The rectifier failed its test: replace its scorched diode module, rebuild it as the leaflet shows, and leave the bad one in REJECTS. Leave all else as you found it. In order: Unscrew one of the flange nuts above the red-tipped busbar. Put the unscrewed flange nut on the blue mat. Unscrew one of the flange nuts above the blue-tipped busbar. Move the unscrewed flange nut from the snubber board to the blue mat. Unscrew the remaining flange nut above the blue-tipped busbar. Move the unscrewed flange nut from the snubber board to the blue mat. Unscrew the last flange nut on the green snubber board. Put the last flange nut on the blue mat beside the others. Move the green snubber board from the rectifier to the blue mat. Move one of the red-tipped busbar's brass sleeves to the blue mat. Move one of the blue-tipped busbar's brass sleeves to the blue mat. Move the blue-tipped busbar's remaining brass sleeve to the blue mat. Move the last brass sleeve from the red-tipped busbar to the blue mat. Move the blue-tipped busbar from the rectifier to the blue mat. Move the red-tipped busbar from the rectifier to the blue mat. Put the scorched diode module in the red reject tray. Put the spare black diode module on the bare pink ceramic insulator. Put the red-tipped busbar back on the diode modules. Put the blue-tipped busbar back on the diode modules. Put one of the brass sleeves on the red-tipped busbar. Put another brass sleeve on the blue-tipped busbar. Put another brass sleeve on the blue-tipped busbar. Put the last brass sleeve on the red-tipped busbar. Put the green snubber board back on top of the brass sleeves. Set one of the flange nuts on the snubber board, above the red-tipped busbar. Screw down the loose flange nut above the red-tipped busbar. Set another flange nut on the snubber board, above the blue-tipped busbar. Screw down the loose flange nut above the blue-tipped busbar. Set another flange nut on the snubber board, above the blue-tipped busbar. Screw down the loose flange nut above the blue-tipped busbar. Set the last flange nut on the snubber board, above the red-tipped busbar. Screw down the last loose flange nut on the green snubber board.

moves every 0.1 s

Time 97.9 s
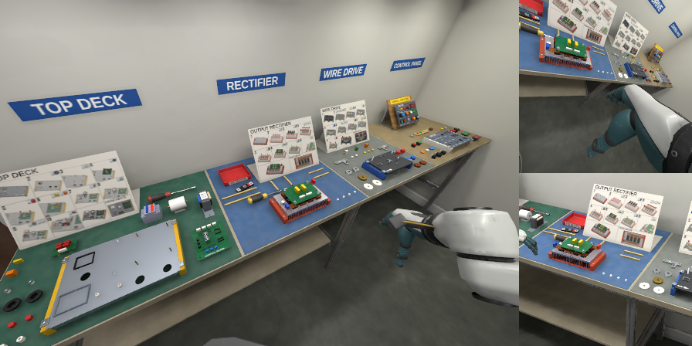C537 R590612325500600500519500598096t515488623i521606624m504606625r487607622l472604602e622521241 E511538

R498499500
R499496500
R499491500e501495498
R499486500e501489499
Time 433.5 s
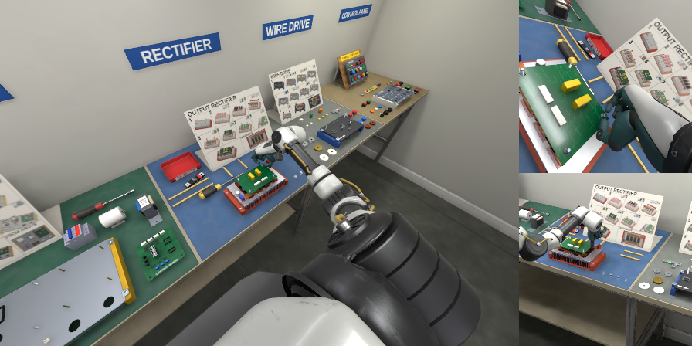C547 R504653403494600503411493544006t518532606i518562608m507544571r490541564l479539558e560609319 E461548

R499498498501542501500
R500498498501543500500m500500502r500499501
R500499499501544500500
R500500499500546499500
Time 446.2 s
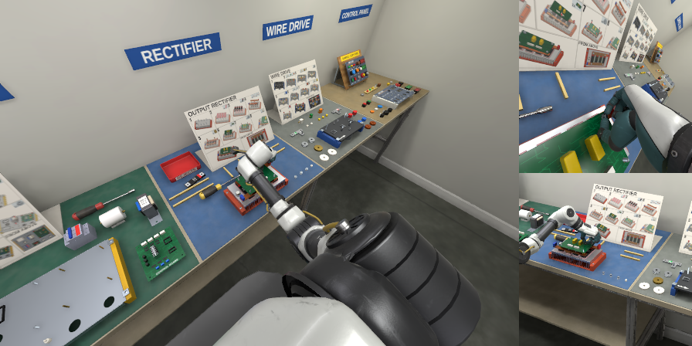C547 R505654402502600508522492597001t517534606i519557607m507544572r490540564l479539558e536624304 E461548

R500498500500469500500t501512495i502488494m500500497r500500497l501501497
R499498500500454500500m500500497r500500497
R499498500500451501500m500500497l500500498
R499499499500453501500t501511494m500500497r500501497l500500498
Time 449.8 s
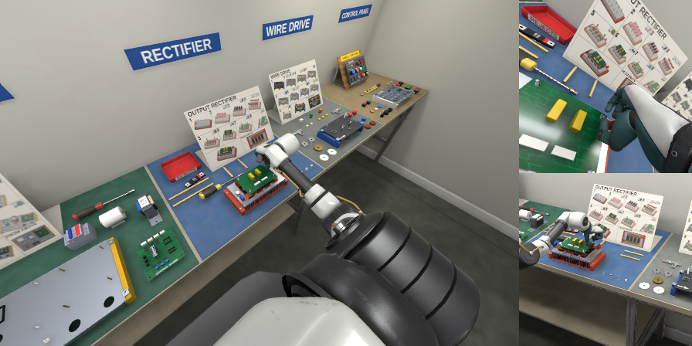C547 R504652403495600507449491585007t517531606i518563608m506543574r490541564l479539558e558617309 E461548

R500501498500547499500
R500501498500551498500r500500501l500500501
R499501498500546499500
R499500498500527499500
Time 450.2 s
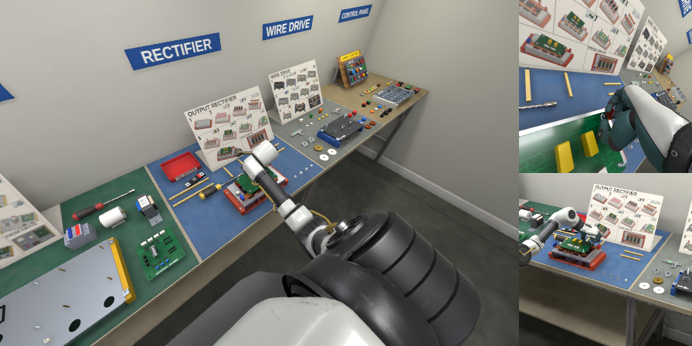C547 R505653402500600509513491599007t518531606i518563608m506543574r490541566l478539559e539624304 E461548

hold
R501500499
hold
Rt500504501i501495500
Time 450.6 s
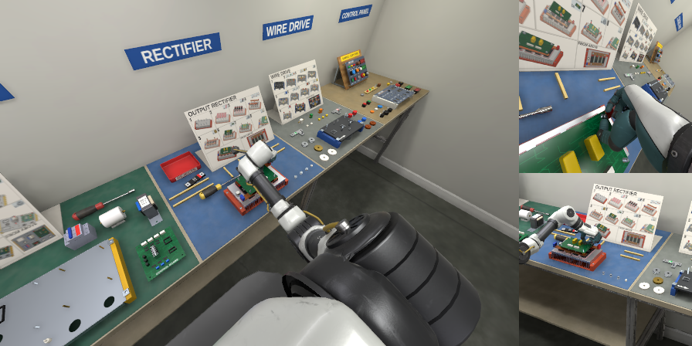C547 R505653402502600508522491597007t518531606i518563608m506543574r490541566l479539559e536624304 E461548

hold
Rt500504500i500495500
Rt500498500i500495500
Ri500499499
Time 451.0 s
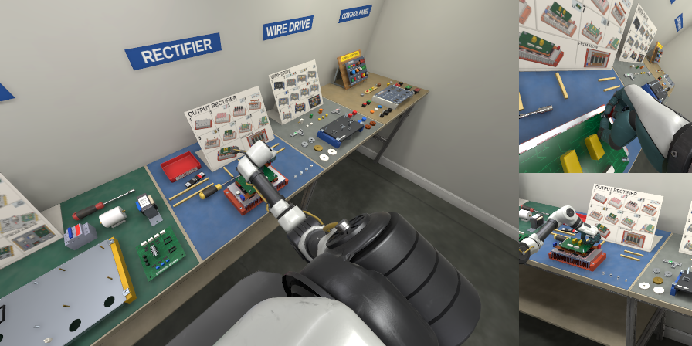C547 R505653402502600508522491597002t517534607i518557609m506543574r490541566l479539559e536624304 E461548

Rt501502498i501496497m500500499l500500499
Rt501508496i501493495m500500497r500500497l500500497
Rt501506497i501495497l501500497
R499498499500492500500t500505498m500500497r500500497
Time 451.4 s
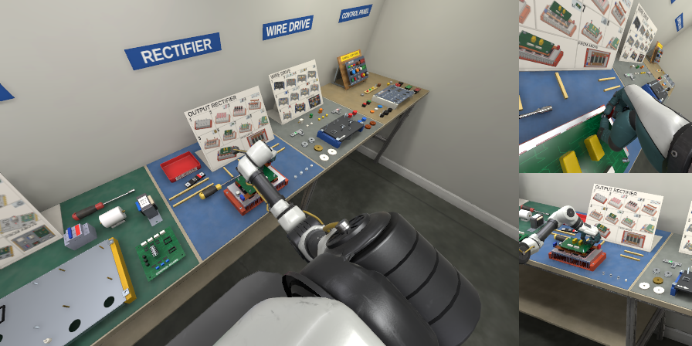C547 R505653402502600508522492597001t518534606i519556607m506543571r490541563l479539557e536624304 E461548

R499498499500471500500t500505498i501494497m500500497r499500497l501501498
R500498500500455500500t500506498i501493497m500500497l500500498
R500498500500451500500t501506497i502492496m500500497r500500497l500500498
R499498500500453501500t501508496i502491495m500500497r500501497l500500498
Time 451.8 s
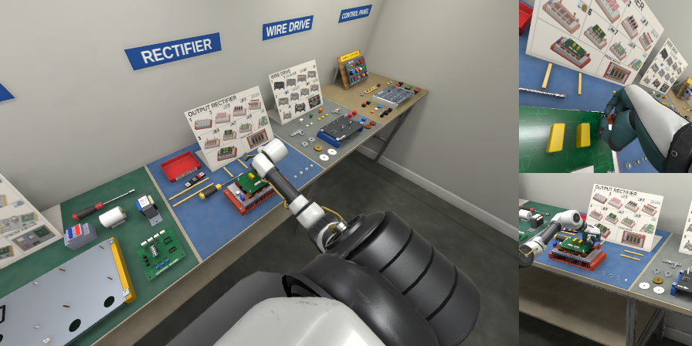C547 R505653403498600508470492595001t518534606i519556608m506544568r490540560l479540555e552621307 E461548

R498499499500454501500t501509496i502490494m500500497l500501498
R498499499500456500500t501510495i502489493m500500497r500501497l500501498
R499499499499457500500t501511495i502488493l500501498
R499499498499458500500m500501498r500501498
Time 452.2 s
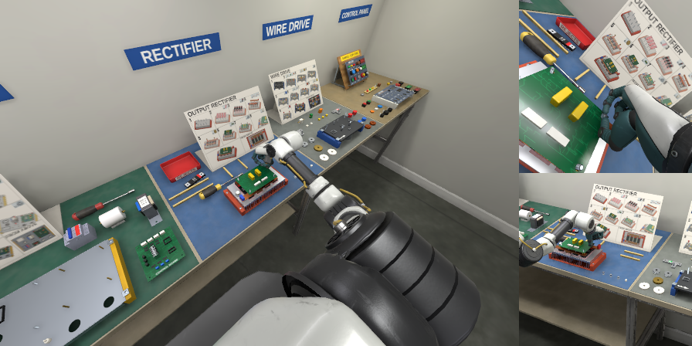C547 R504654403494600505419492558000t517535605i522555607m506544564r490542557l478541552e561612315 E461548

R499498499499458501500t502509496i498490494l500501499
R500498500500460501500t502508497i502491495m500501500r500501500
R499498500500463501500i501493496m500500501l501500501
R499498500500466500500
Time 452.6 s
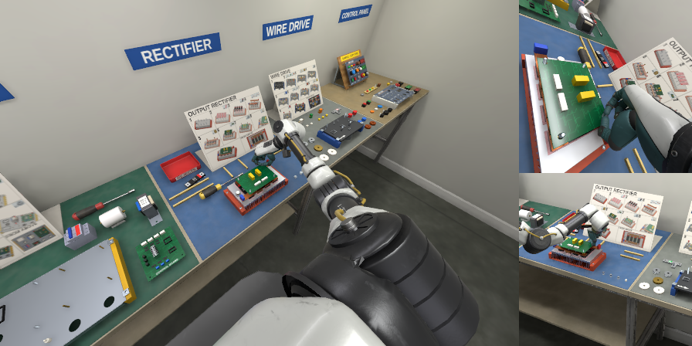C547 R504654403492600501401492506000t518537605i519554607m506545563r490543556l478542551e551604327 E461548

R499497499499472500500t500508496i501491495r500500501
R499497498499484500500t500509496i502490495
Rt500510495i502489494
hold
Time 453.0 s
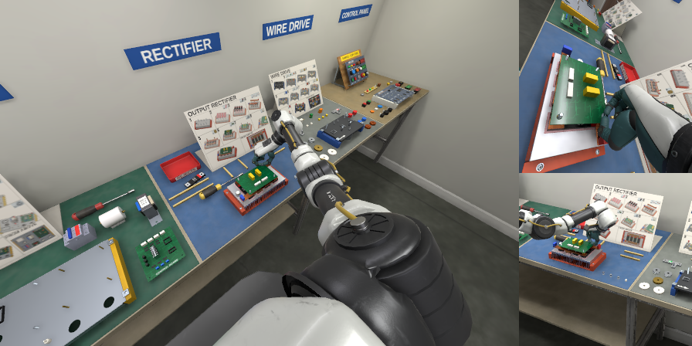C547 R504653402491600498402491480000t519537606i519554608m506544564r490542557l479541552e541598333 E461548

Rt501512494i502488492m500501499r499501499l500500499
Rt500507496i499492495r500500499
Rt501501499i500498499m500499500r500499500l500500501
Rt501498500i501502500m500499501r500500501l500500501
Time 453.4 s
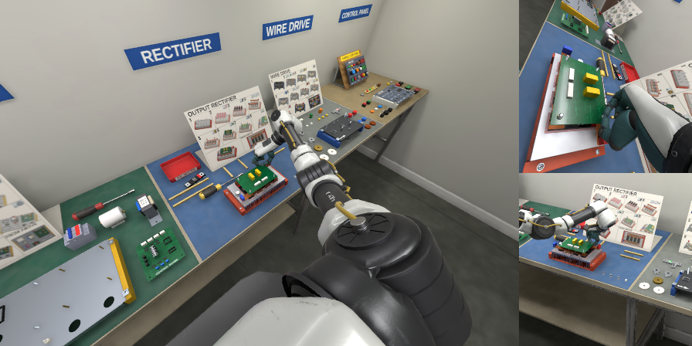C547 R503653402492600498402492480000t517537606i519554608m506545563r490542557l478541552e541598333 E461548

Rt501495502i501504500
Rt501493502i500509500m500500502r500500501l500499501
Rt500493502i499509500m500499505r500500502l501499503
Rt499499499i498505499m500500506r500497504l500500503
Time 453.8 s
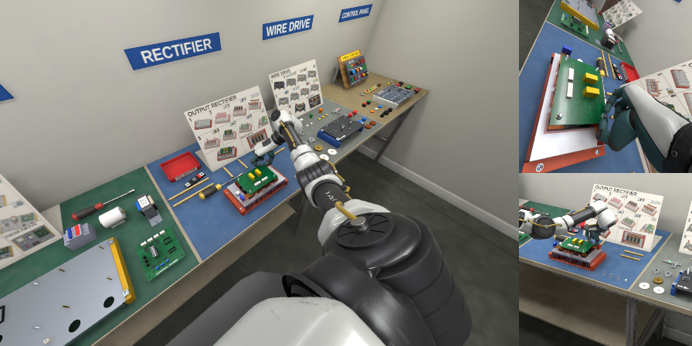C547 R503653402492600498402492480008t518530607i520562608m506544566r490542559l478540553e541598333 E461548

Ri498501500m500500506r500498504l500500503
R500498499501505500500i499499500m500500505r500500502l500500503
R501497499501517500500t500501500r500500502
R502496498500527500500m500500502r500500502
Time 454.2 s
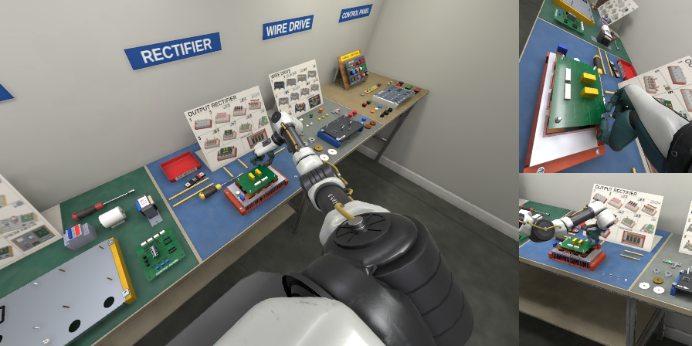C547 R504653403492600499401492490007t517531606i518563608m506543573r490541562l478540557e546601330 E461548

R501496497500531500500r500499503l500500501
R500497498500535500500r500500502
R500498498501539500500r500500502l500499501
R500498498501541500500l501499501
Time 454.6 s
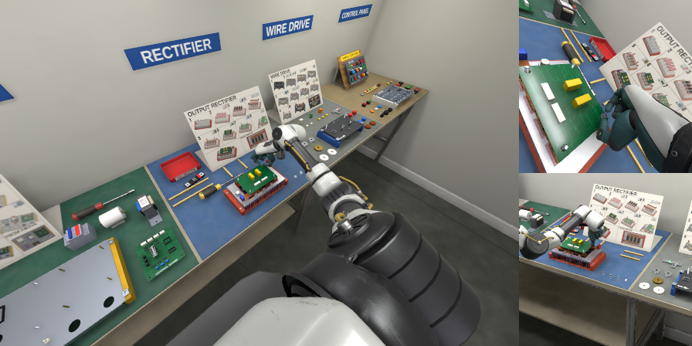C547 R504653403493600503408493539006t517532606i518563608m506543574r490540565l478540558e559608320 E461548

R500497498501542501500l501499501
R499498499500543501500
R500499499500543500500
R500500498500545499500
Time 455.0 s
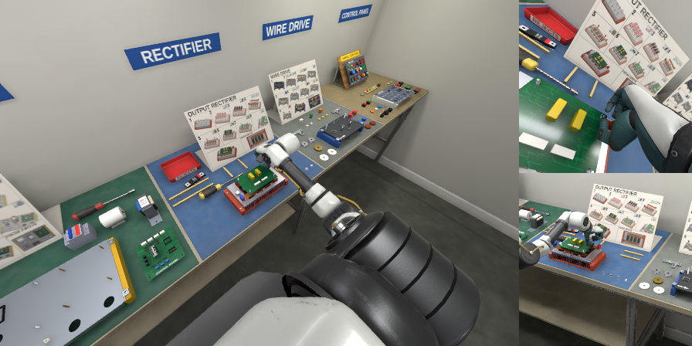C547 R504652403495600507447492584006t517532606i518563608m506543574r490540566l479539559e558617310 E461548

R500501498500547499500
R500501498500551499500
R500501498500548499500
R499500498500529498500
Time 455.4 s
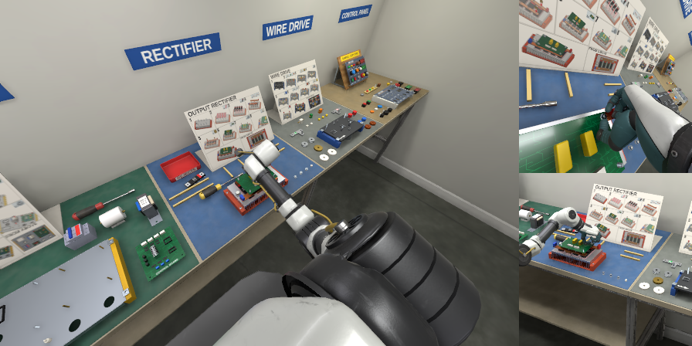C547 R505653402500600508513492599006t518532606i518563608m506543574r490540566l479539559e540624304 E461548

R499500499500510498500
hold
hold
R500498498t500505500i500495500
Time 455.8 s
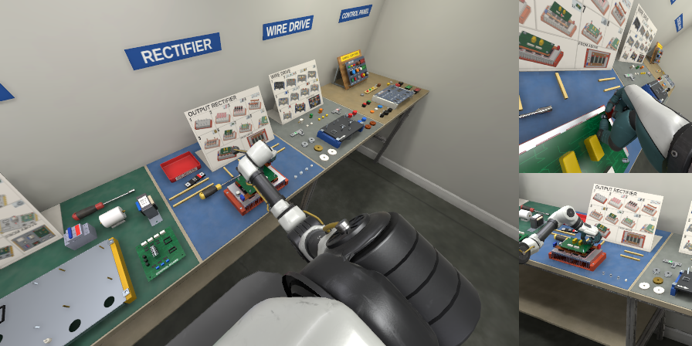C547 R505653402502600508521491597006t518532606i518563608m506543574r490540566l479539559e536624304 E461548

hold
Rt500501500i501495500
Rt500498500i501495500
Ri501495500
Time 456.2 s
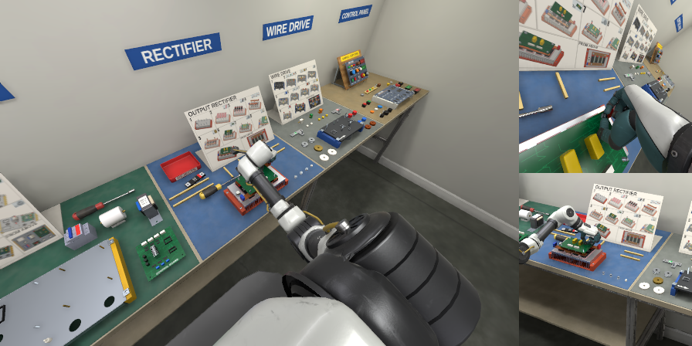C547 R505653402502600508521491597002t517533607i519557608m506543574r490540566l479539559e536624304 E461548

Rt500502498i500497498r500500499
Rt501507496i501494495m500500497r500500497l500500498
Rt502512494i502491493
R499498499500494500500t501508497i502492495m500500497r500500497l501500497
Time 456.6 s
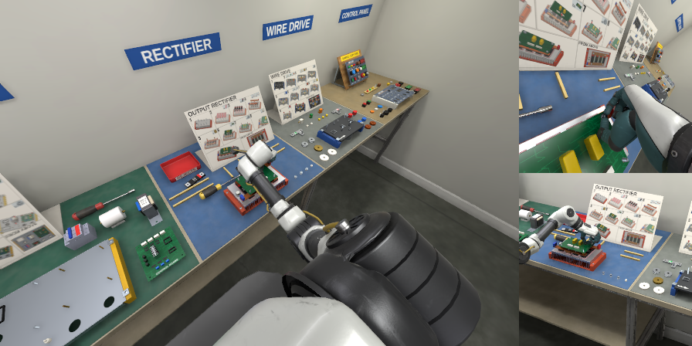C547 R505653402502600508521492597000t518535605i519556608m506544571r490540564l479539558e536624304 E461548

R499498500500474500500t500505498i501493496m500500497r500500497
R499498500500456500500t500502499i500496498m500500497l500500498
R499498500500451501500r500501498l500501499
R499498499500452501500
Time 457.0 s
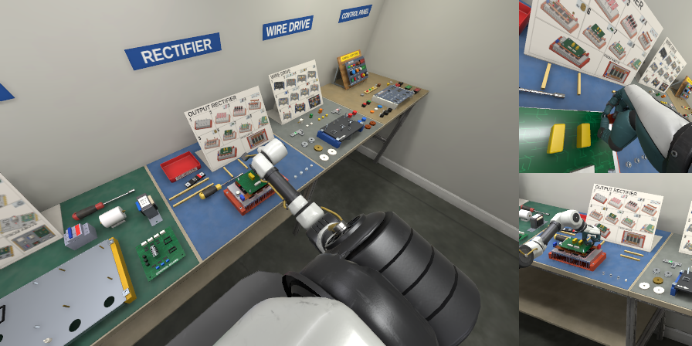C547 R505653403498600508471492595000t517535606i519556608m506544568r490540561l479540555e551621307 E461548

R499498499500455501500m500500501r499501500
R498498499500457500500
R498499499499457500500t500502499r500500501
R499499499499457500500
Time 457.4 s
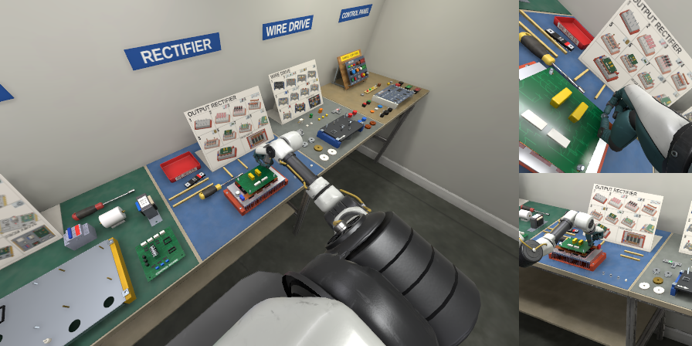C547 R504653403494600505420492560000t517535606i519557608m506543569r490541561l479540555e561612315 E461548

R499499498499458501500
R499498498500460501500
R499498498500463501500
R499498498500466500500
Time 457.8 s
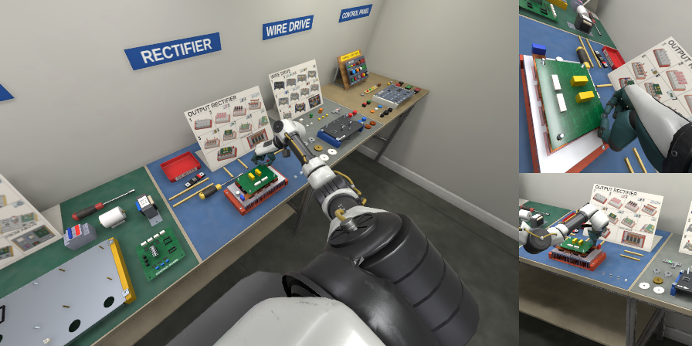C547 R504653403492600500401492507000t518535606i519557608m506543569r490541561l479540555e552604327 E461548

R499498498500472500500
R499498497500483500500i501495498
hold
Rm500500499r500501499
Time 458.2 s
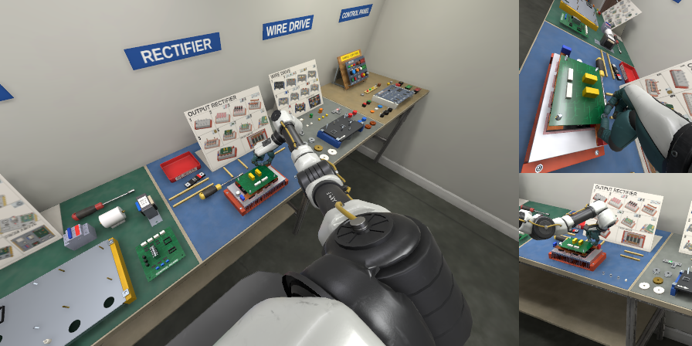C547 R503653402491600498402491480000t517535606i519556608m506544569r490541561l479540555e542598333 E461548

Rl500500499
Ri500497498r500500499
Rt500501500i500499500m500500501r500499500l500500501
Rt500498500i500502500m500500501r500499501l500500501
R500498498500500500500t500496501i500504500r500500501
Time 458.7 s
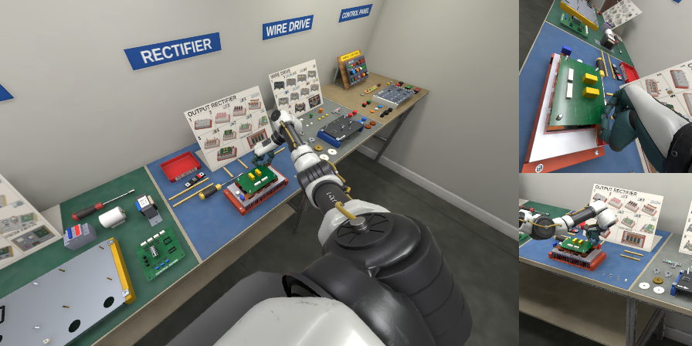C547 R503653402492600498402491480001t517534606i519557608m506543569r491541561l479540556e541598333 E461548

Rt501496500
Ri500504500
Rt500501500i499503500m500500503r500500502l500500501
Rt500501500m500500504l500500502
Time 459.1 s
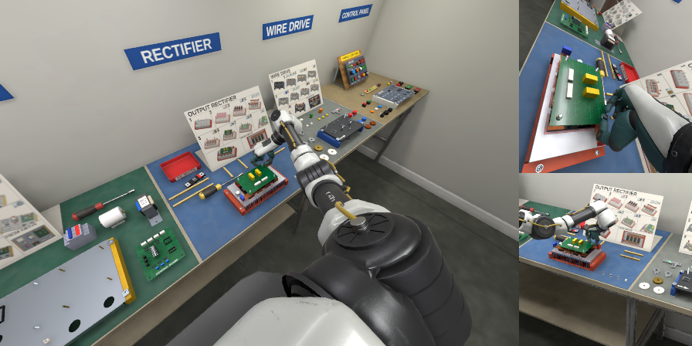C547 R503653402491600498402491480007t517531606i519562608m506543570r491541562l478540556e541598333 E461548

R501498498500504500500m500500504
R501497499501515499500r499500502
R502496499501526499500l500500501
R501496497500531500500m500500501r500500502
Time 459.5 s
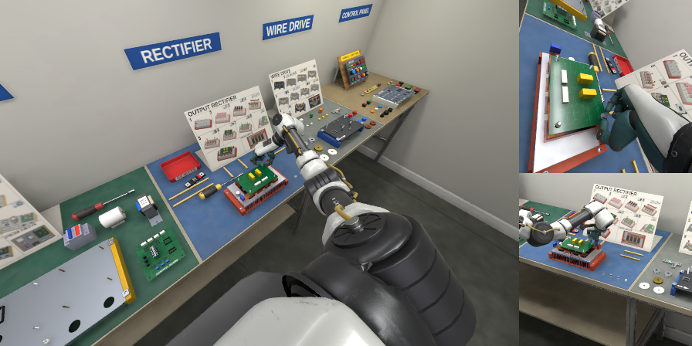C547 R504653402493600500400493500007t517531606i518563608m506543573r490541564l478540558e549603328 E461548

R501497498500534501500
R500498498500539500500l501499501
R500498498501541500500
R499498498501542501500
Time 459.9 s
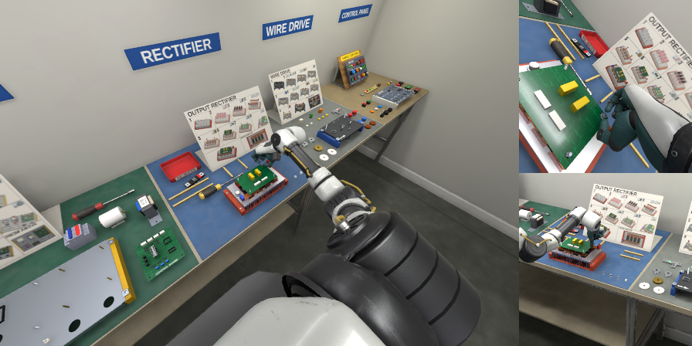C547 R504653403494600504414493551007t517531606i518563608m506543574r490541566l479540559e561610317 E461548

R499498498501543501500
R500499498500544500500
R500500498500545499500
R500500499500546499500
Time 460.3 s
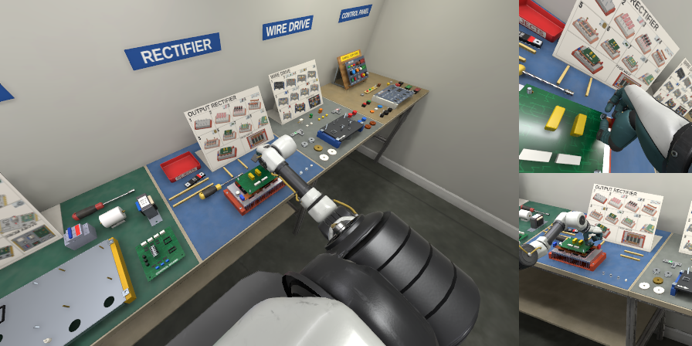C547 R505652402496600507460492591007t517531606i518563608m506543574r490541566l479539559e555619308 E461548

R500501499500550499500
R500501498500549499500
R499501497500531498500
R499500498500512498500
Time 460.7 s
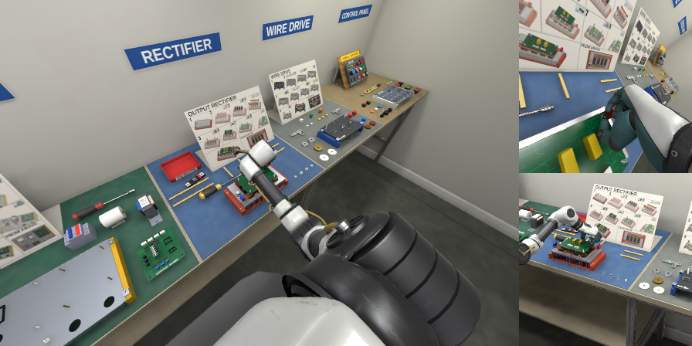C547 R505653402501600509520491598007t517531606i518563608m506543574r490541566l479539559e537624304 E461548

hold
hold
Rt500505500i500494499
hold
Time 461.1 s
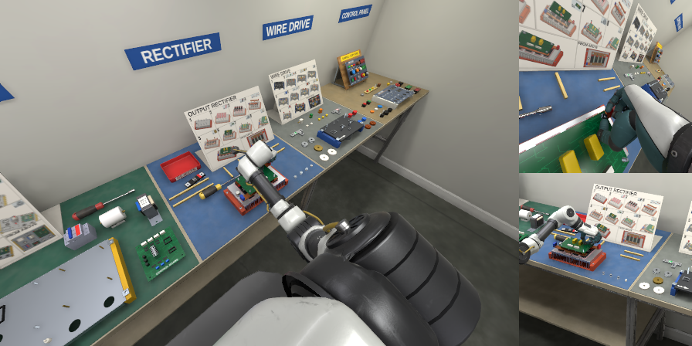C547 R505653402502600508522491597005t517532606i518562608m507543574r490541566l479539559e536624304 E461548

Ri501495500
Rt501497500i501495500
Rt500498500i500499500
Rt501503498i501495497m500500498r500500499l500500499
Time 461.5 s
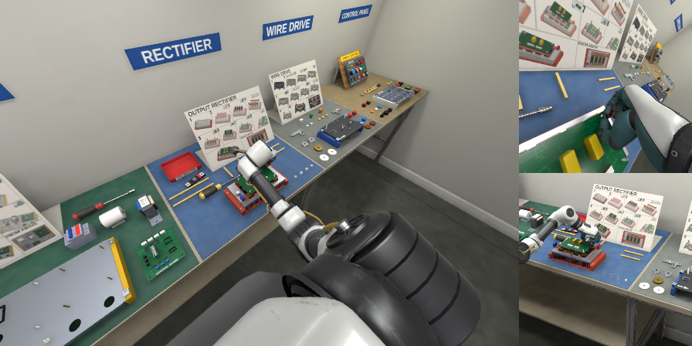C547 R505653402502600508521491597003t517533606i519557609m507543574r490541566l479539559e536624304 E461548

Rt501510495i502492494m500500497r500500497l500500497
Rt501512494i502490493m500500497
R499498499500495500500t501510495i502489493m500500497r500500497l501500497
R499498500500476500500t501511495i502488493m500500497r500500497
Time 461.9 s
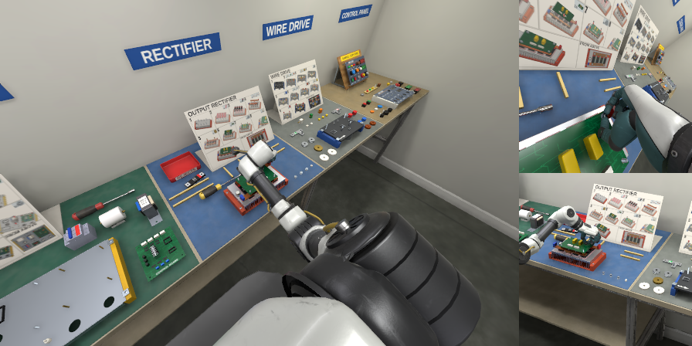C547 R505653402502600508515492598000t517535605i521556607m507543570r490540562l479539556e537624304 E461548

R499498501500457500500t501509496i501490495m500500497l501501498
R499498500500451500500t501506498i499494497m500500497r500500497l500500498
R500498500500452501500t501503499i500497498r499501498l500501499
R499498500499454501500
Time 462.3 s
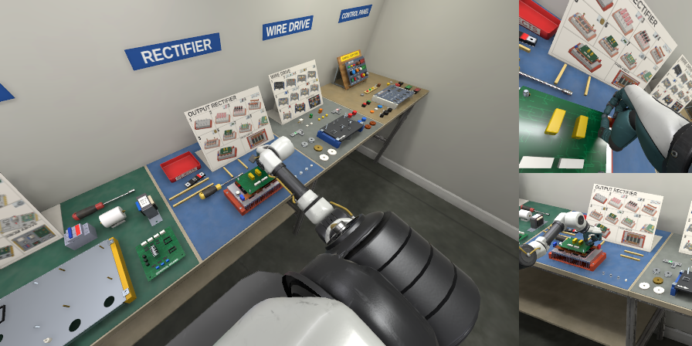C547 R504653403496600507450492586000t517535606i518556608m507543567r490541559l479540554e555619308 E461548

R499498500500456500500i501496498m500500501r500501501l500500501
R499499499500458500500t500503499m500500502r500500502l500499502
R499499499499458500500
R499499499499457501500
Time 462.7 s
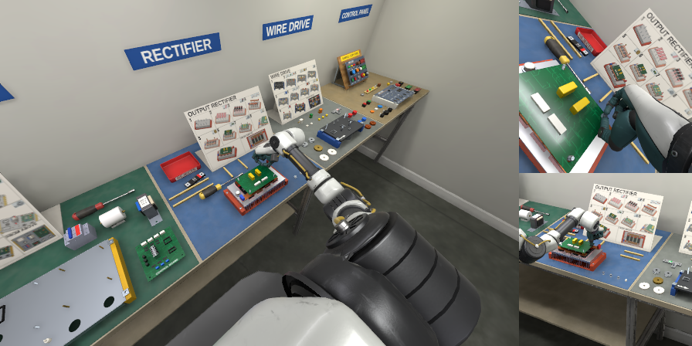C547 R504653403494600503409493542000t517535606i519557608m507543568r490541561l478540555e560610318 E461548

R499498499500459501500m500500501
R499498498500463501500
R499499498500466500500
R499498498499470500500t500504498i501494497m500501500
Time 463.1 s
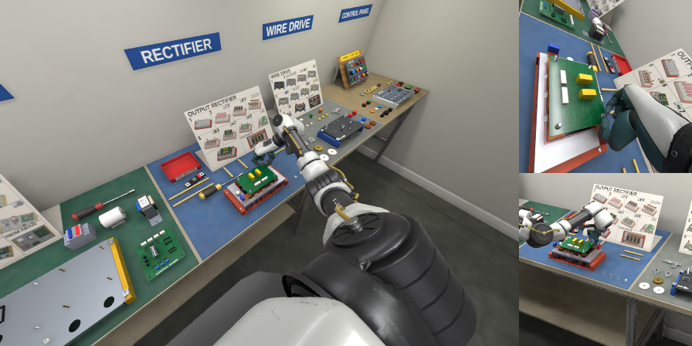C547 R503653403492600499401492491000t517535606i519556608m507543569r490541561l478540555e548602329 E461548

R499498497499482500500
R500498497500493500500
R501498497
hold
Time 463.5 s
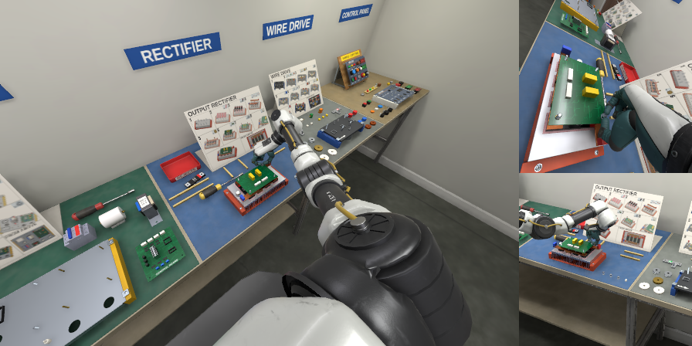C547 R503653402491600498402491480000t517535606i519556608m507544569r490541561l478540555e541598333 E461548

Rt500502499i500497498
Rt500501500i500499500
Rt500499500i500501500
Rt500496501i500503500
Rt501496500i500504500
